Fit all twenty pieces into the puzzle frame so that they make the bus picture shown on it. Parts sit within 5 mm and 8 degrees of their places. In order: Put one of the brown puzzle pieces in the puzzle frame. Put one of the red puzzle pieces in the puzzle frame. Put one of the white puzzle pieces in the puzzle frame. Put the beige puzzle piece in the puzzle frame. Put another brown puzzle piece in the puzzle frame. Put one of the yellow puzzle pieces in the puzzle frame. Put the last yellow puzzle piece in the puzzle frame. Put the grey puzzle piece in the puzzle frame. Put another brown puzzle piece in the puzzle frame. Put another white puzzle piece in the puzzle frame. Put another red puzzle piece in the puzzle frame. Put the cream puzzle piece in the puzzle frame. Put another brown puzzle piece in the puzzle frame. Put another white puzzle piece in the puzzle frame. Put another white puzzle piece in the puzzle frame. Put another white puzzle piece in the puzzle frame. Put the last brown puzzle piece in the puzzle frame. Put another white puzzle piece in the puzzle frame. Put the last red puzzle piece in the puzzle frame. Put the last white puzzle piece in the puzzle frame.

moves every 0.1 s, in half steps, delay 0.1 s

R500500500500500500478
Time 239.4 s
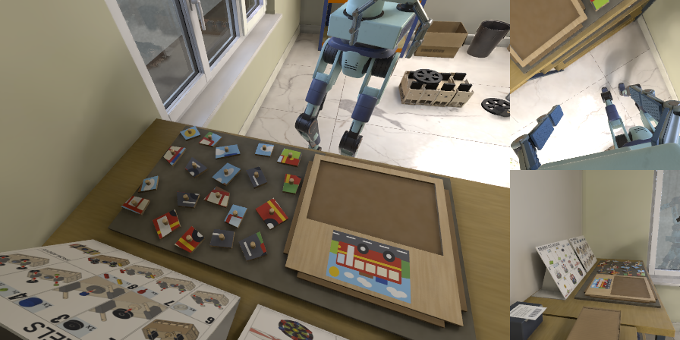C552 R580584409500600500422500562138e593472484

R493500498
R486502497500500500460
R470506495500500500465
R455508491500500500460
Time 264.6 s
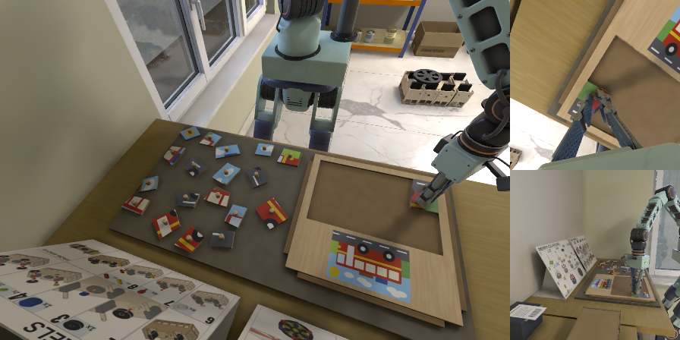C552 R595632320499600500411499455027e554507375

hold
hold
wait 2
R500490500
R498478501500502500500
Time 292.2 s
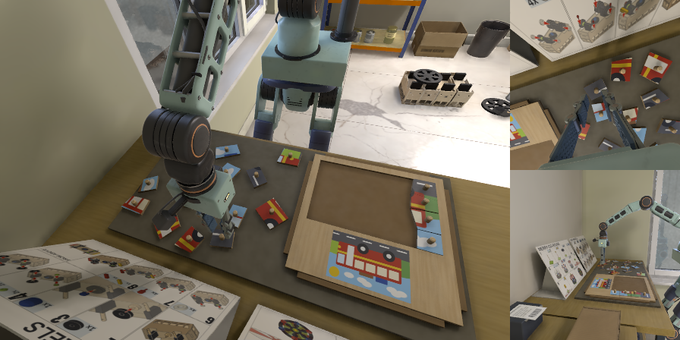C552 R468625304500600500408500540030e497512376

hold
hold
hold
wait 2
R500514500
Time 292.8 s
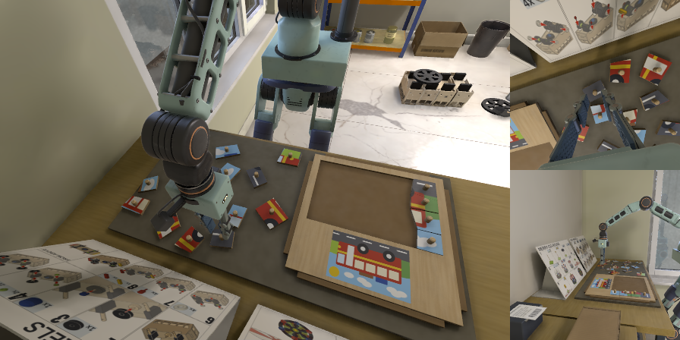C552 R468625304499600500408500540030e497512376

R498528501
R498534501
R498530501
R500522500
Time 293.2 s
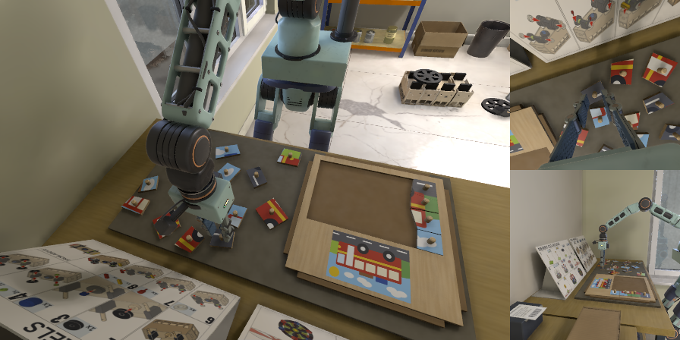C552 R468631305500600500408500540030e496516374

R500512500
R500506500
hold
R500500500
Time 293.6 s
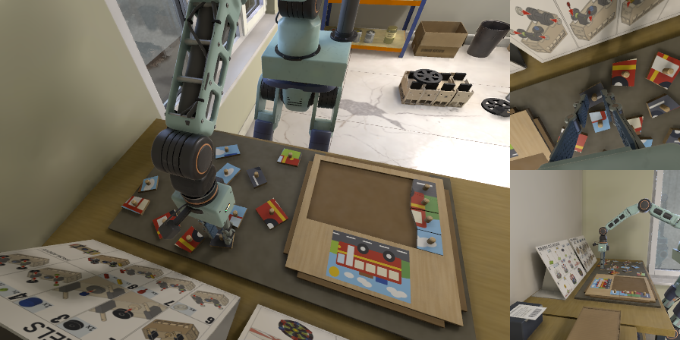C552 R468633305499600500408500540030e496517374

R500498500500500500469
hold
R500500500
hold
hold
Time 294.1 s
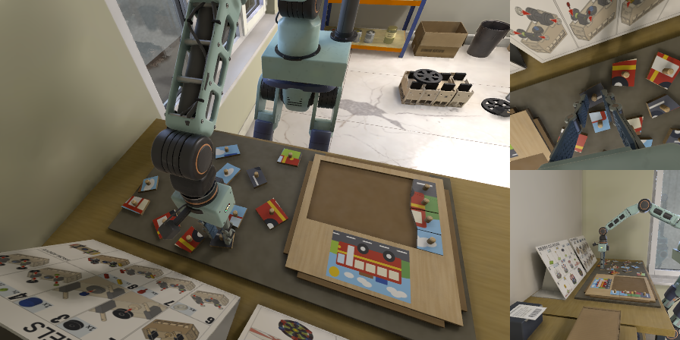C552 R468633305499600500408500540029e496517374

hold
hold
hold
hold
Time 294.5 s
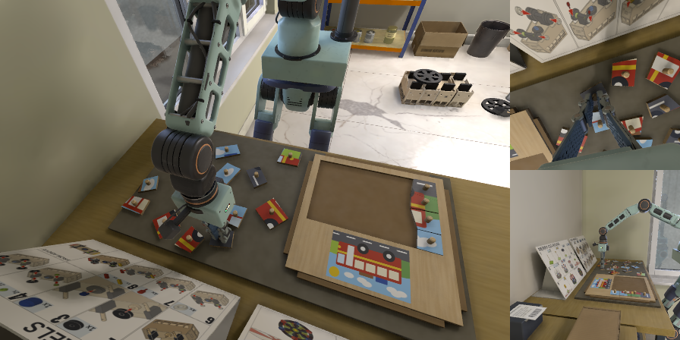C552 R468633305499600500408500540011e496517374

hold
R500488500
R503474501
R509464505e501476515
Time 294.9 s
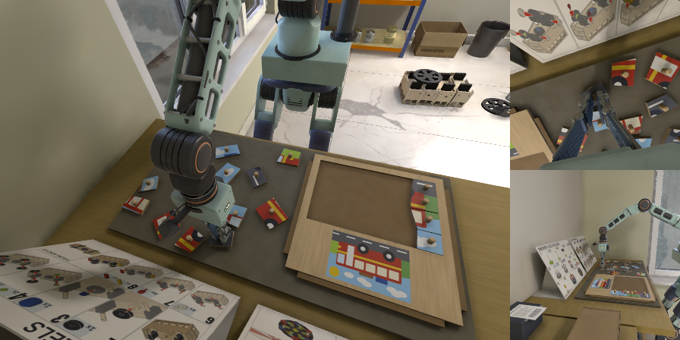C552 R468631305499600500408500540010e496515374

R517462512500502500500
R530466521502504499500
R544472528502504499500
R557480535500504500500
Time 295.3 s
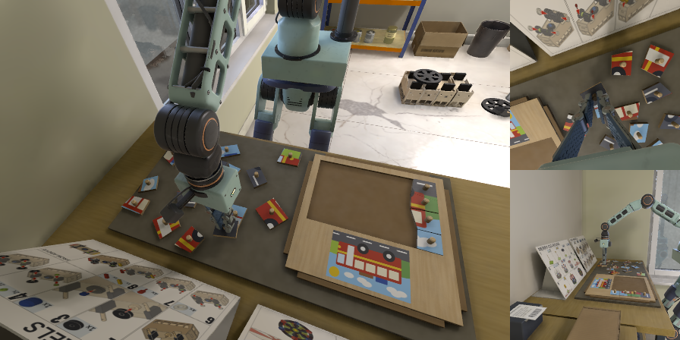C552 R476623310499600500409499542010e499506379

R567486543500504500500
R577492550502506499500
R581498552
R581500552502504499500
